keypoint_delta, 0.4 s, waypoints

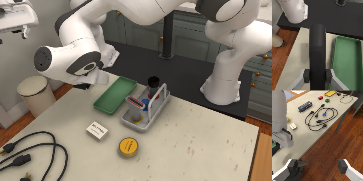R -482 337 671, 19 63 -75, -98 6 -19, 80. L -217 507 622, 19 77 61, 95 0 -30, 29. Camera 599, -4 69 73, 100 6 0

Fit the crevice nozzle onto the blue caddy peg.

R500500500 L541398527476539421531546400
